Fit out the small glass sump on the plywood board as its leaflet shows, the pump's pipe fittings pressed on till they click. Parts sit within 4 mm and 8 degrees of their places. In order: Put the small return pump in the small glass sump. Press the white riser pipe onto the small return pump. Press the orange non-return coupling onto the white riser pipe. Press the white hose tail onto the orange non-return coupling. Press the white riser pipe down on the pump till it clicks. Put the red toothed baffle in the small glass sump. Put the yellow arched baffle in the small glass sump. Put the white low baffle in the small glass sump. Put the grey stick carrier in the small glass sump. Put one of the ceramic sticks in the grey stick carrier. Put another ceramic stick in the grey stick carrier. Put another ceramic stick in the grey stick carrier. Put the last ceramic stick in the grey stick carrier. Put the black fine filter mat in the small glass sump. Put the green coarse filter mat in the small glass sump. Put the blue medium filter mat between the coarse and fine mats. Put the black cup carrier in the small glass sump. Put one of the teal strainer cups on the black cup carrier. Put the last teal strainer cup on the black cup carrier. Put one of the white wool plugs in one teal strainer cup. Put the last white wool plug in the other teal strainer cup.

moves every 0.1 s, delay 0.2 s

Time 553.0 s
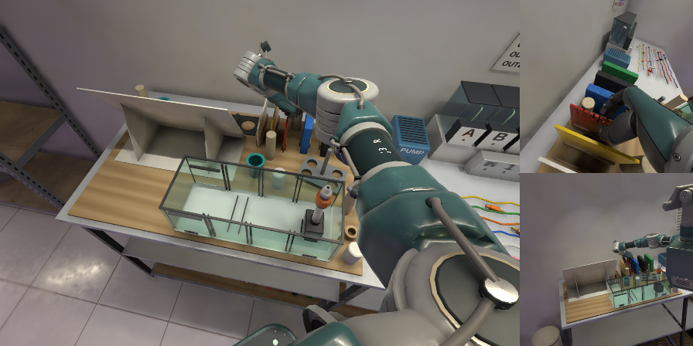C555 R526643414508594533598499479018t515530625i523563625m507563626r490540566l478539560e537576334 E472554

hold
hold
R499499497
Rt500506500i500497501m500494500
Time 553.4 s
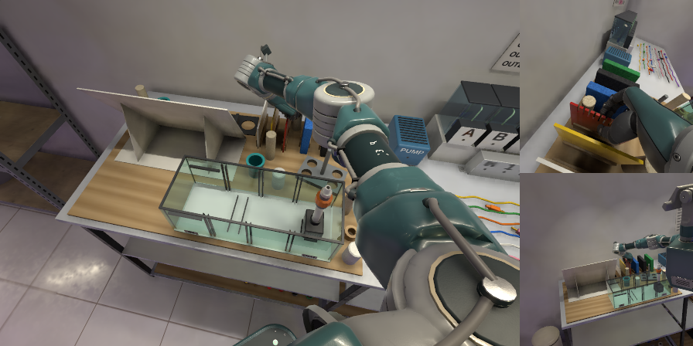C555 R526645414508594533598499479018t515530625i523563625m507563626r490540566l478539560e537577334 E472554

hold
Rt500506500i500495500m500494500
Rt500505500i500493500m500494500
Rt500505500i500494500m500494500
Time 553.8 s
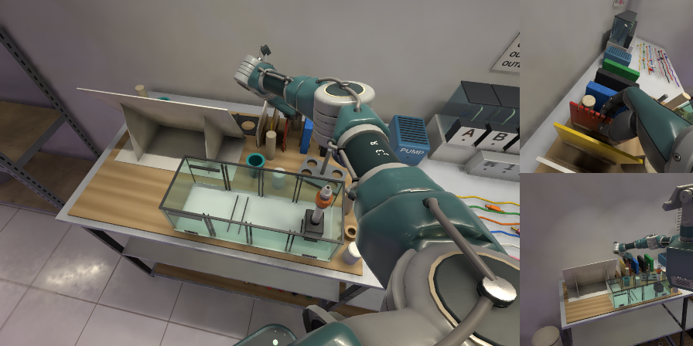C555 R526645414508594533598499479008t515536625i523560626m507557626r490540566l478539560e537577334 E472554

Ri500494500m500499500
Rt500504498i500498499m499497498
Rt501510496i499496498m499494497r500500498l501500498
Rt501515494i498494497m499492496r500500497l501500497
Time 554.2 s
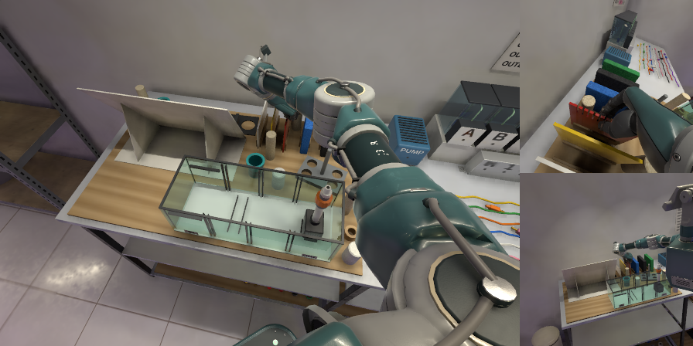C555 R526645414508594533598499479003t515538625i524555626m506555626r490540566l478539560e537577334 E472554

Rt501516494i498493497m500492496r500500497
Rr500500497l501500497
R500498498r500500497
Rr500500497l500500498
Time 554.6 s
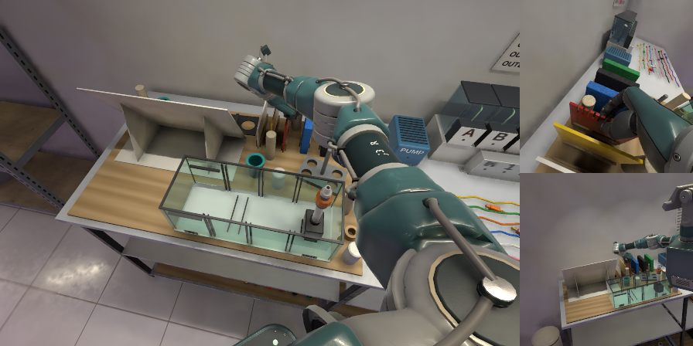C555 R526645414508594533598499479000t515539624i523554625m507554626r490540563l479539557e537577334 E472554

Rr500500497l500500498
hold
R500495498i499494498r500501497l500501498
R500488498
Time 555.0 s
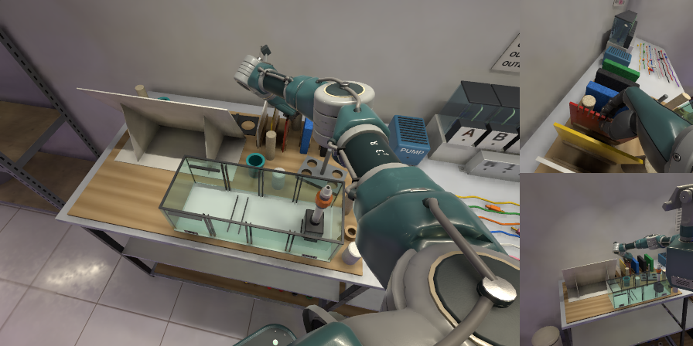C555 R526645414508594533598499479000t515539624i523554625m507554626r490540559l479539554e537577334 E472554

R500479498
R500470498t502514495m498492496r499501499l500501499e508484503
R500460497501498500500e514479505
R500452496500495500500e521475503
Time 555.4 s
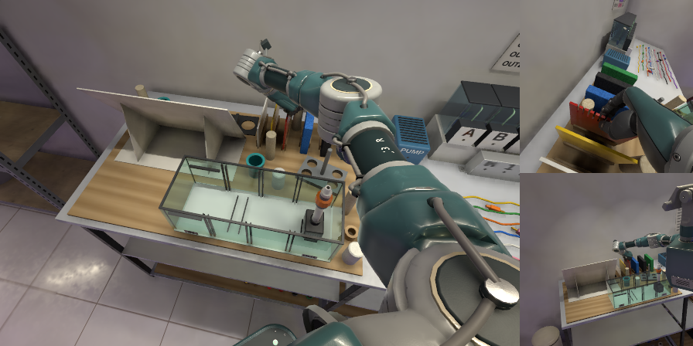C555 R526637414508594533598499479000t515539624i523554625m507554626r490541557l479541552e540573335 E472554

R500453494500490500500m500492496r500501499l500501499
R499461492499485500500
R498470490499483500500
R497476487500482500500
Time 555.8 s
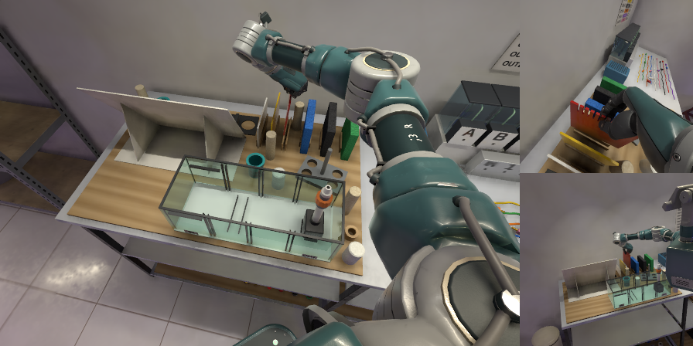C555 R526619413503594534600499493000t515539624i523554626m506554626r490542556l478542551e552563335 E472554

R496480484500481500500
R495483482499481499500
R495484481499481499500
R494487481499481500500
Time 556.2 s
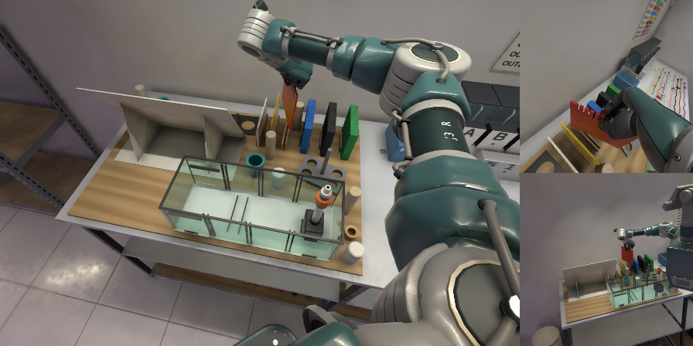C555 R524610407494594533598499520000t515539624i523554626m507554626r490542556l478542551e564559332 E472554

R495490480499481500500e524493490
R495491480500481500500
R495492480500481500500
R494494480499481500500
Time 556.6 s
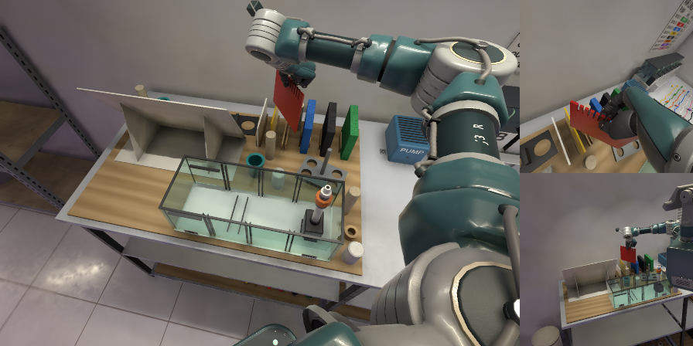C555 R522606399486594530589498546000t515539624i523554626m507554626r490542556l478542551e575557328 E472554

R494495481499481500500
R494495481499481500500
R495495481500482500500
R495496481500482500500
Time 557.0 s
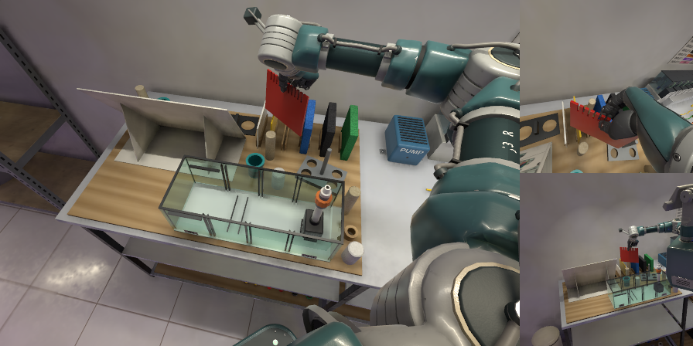C554 R519604392479595524572499569000t515539624i523554626m507554626r490542556l478542551e584556323 E472554

R495496482499481499500
R494496482499481499500
R494496482500481500500
R494497482500481500500t500514495
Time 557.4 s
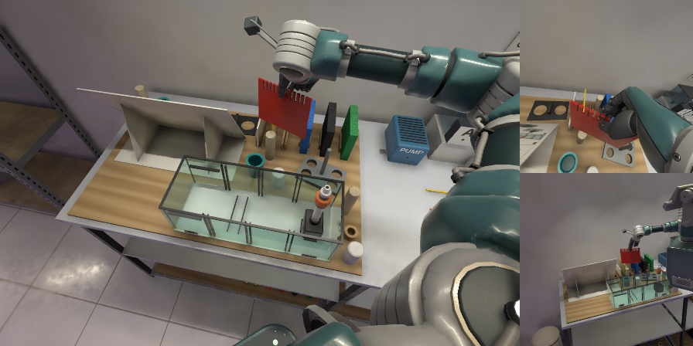C554 R517603384475595517551499586000t515539624i523554626m507554626r490542556l478542551e591556318 E472554

R495497482500481500500
R494496482499481500500
R494496482500481500500
R494496482500481500500
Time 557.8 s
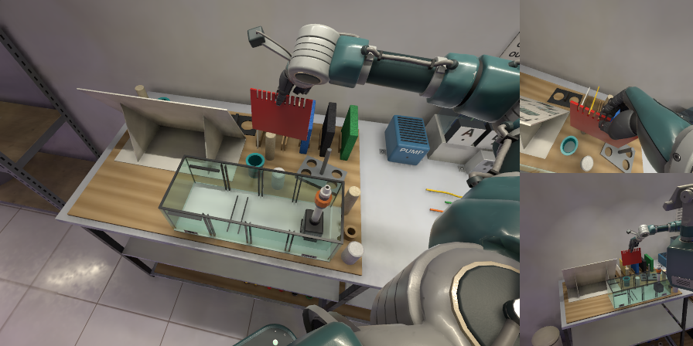C554 R514602377471595509525499597000t515539624i523554626m507554626r490542556l478542551e597555312 E472554

R495497482500481500500
R494496483500481500500
R494496483500482499500
R494496482500482499500
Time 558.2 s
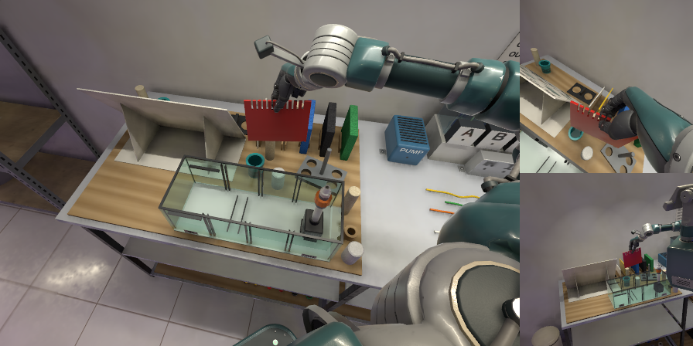C554 R512601370471596501498499600000t515539624i523554626m507554626r490542556l478542551e601555307 E472554

R494496482500481500500
R494497481499481500500
R494497481500481500500
R493497481500481500500
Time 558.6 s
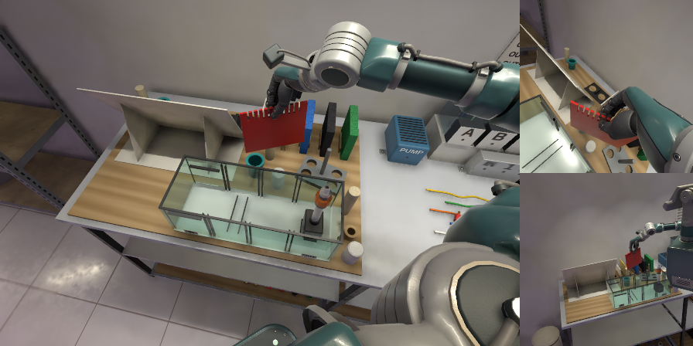C554 R510600363473596493471499596000t515539624i523554626m507554626r490542556l478542551e604554304 E472554

R493496481500481500500
R493496481500481499500
R493496481500481499500
R493497480500481500500
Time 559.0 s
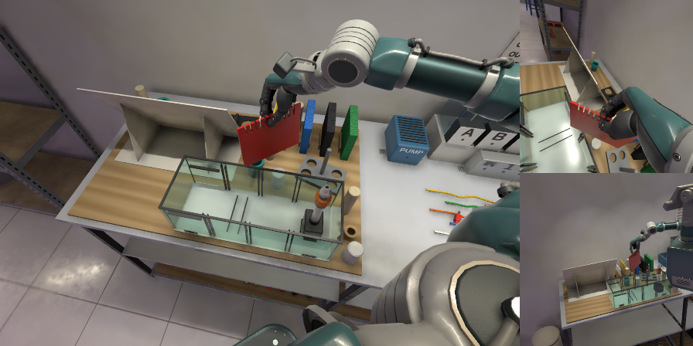C554 R507599355476596486446499584000t515539624i523554626m507554626r490542556l478542551e605554303 E472554

R493497479500481500500
R493496478500481500500
R492496478500481499500
R491498477500481499500
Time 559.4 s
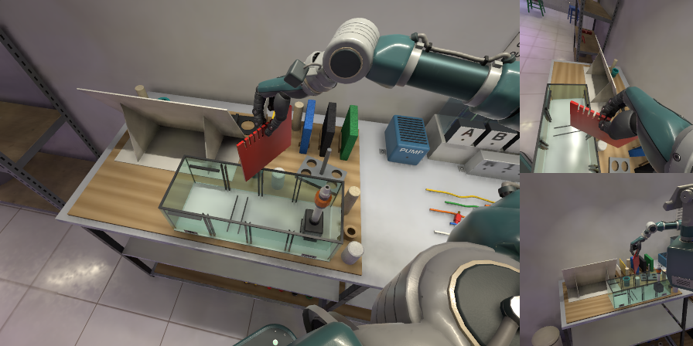C554 R504597347482596480425499566000t515539624i523554626m507554626r490542556l478542551e605554303 E472554

R491500476500481500500
R491503475500481500500
R492506477500483500500
R493511481500484500500
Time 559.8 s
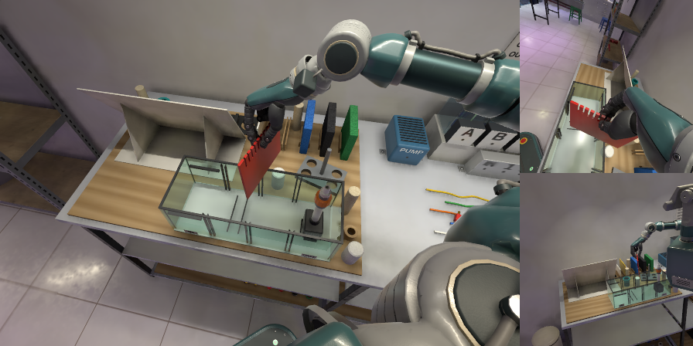C554 R501598337489596476409500542000t515539624i523554626m507554626r490542556l478542551e603555305 E472554

R495515486500487500500
R497516491500490500500
R498514495500494500500e498497504
R499510497500497500500
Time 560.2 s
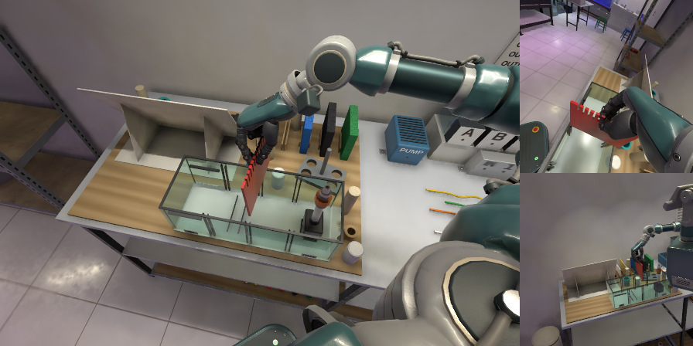C554 R500604331494596474403500524000t515539624i523554626m507554626r490542556l478542551e601556308 E472554

R499506498
R500504498500499500500
hold
hold
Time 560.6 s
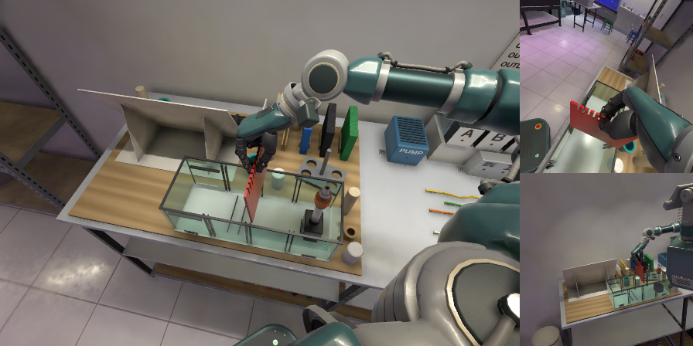C554 R499608331495596474402500521000t515539624i523554626m507554626r490542556l478542551e601556308 E472554

R499499499
hold
hold
hold
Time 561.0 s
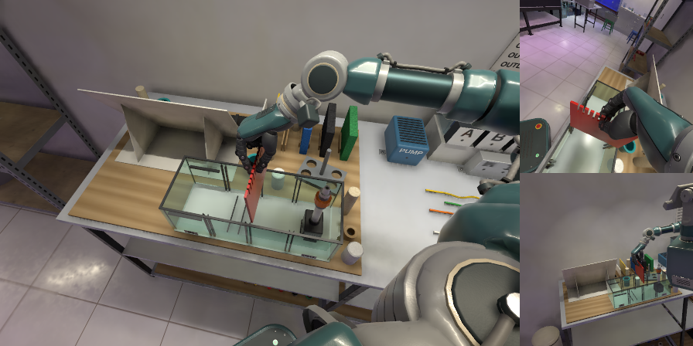C554 R499608331495596474402500520000t515539624i523554626m507554626r490542556l478542551e600556309 E472554

hold
hold
R499500499
hold
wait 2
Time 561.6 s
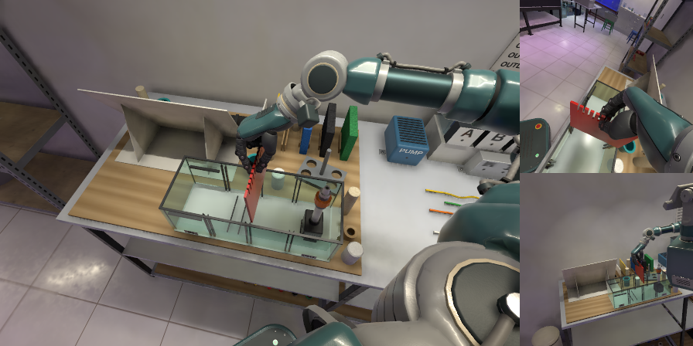C554 R499608331495596474402500520000t515539624i523554626m507554626r490542556l478542551e600556309 E472554

hold
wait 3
R498500499501499502500
R497501500501499503500
R497501501501498504500
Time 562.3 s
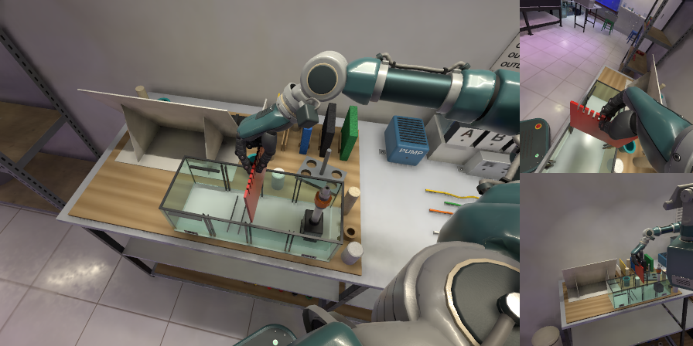C554 R499608331494596474402499520000t515539624i523554626m507554626r490542556l478542551e600556309 E472554

R498501500
R499503499
R499505498
R499505498
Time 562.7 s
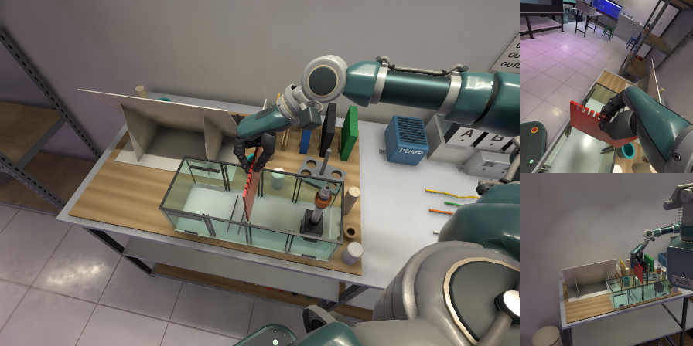C554 R498609332491596475402495518000t515539624i523554626m507554626r490542556l478542551e600557308 E472554

R499504498
R499503496
R499503495
R499504496500500501500
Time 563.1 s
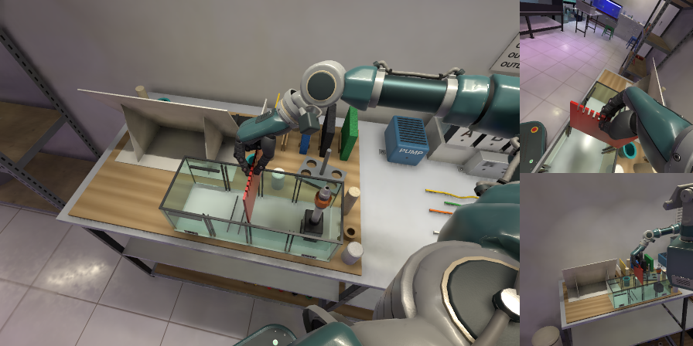C554 R498612332491596475402495518000t515539624i523554626m507554626r490542556l478542551e600557309 E472554

R500504498
R500505500499500500500
R500505500
R499504500499500500500
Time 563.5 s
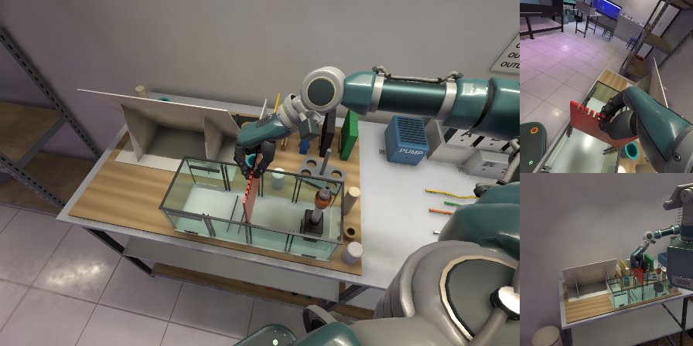C554 R498614331490596474402495518000t515539624i523554626m507554626r490542556l478542551e600557309 E472554

hold
hold
hold
hold
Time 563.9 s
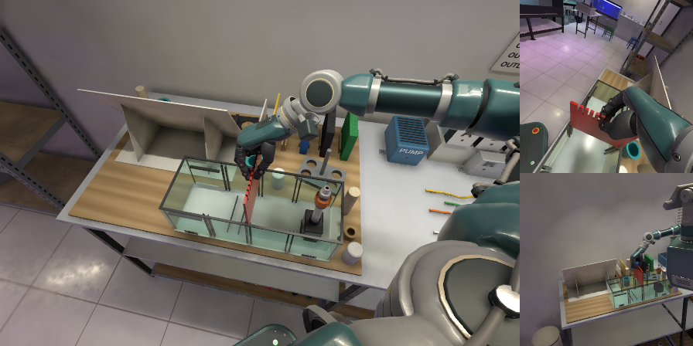C554 R498615332490596473402495518000t515539624i523554626m507554626r490542556l478542551e600558309 E472554

hold
R500504500499500500500
R500508502498500501500
R500514503496500501500
R501518504496500501500
R500523502497500501500
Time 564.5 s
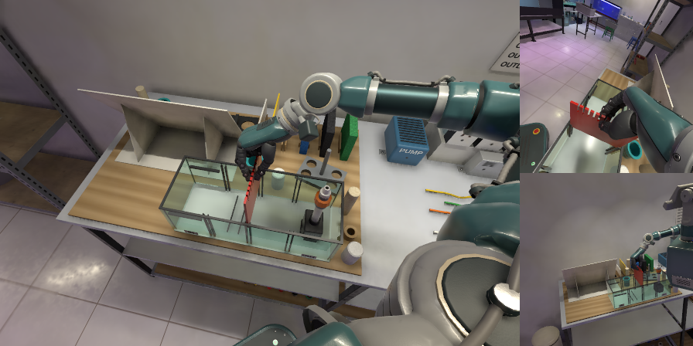C554 R498618333489595470402495518000t515539624i523554626m507554626r490542556l478542551e599559310 E472554

R500527500
R500533498
R499536498e494507506
R499532499
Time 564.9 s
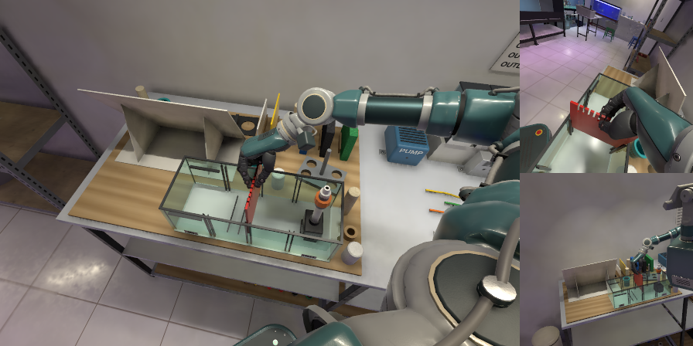C554 R499630333488594467402494518000t515539624i523554626m507554626r490542556l478542551e597562312 E472554

R499524500
R500518499
R500513498
R499508498
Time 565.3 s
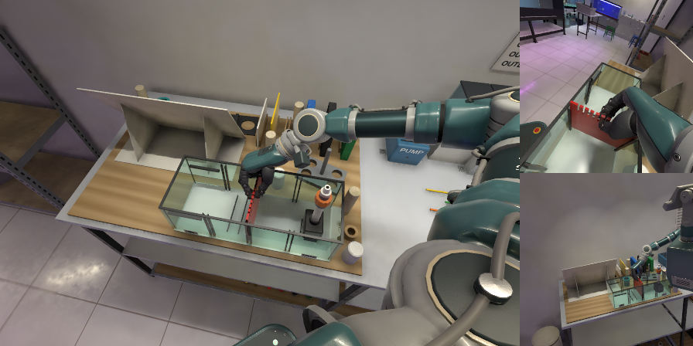C554 R499641334489594468402494518000t515539624i523554626m507554626r490542556l478542551e594564314 E472554

R499505498
hold
R500500499
hold
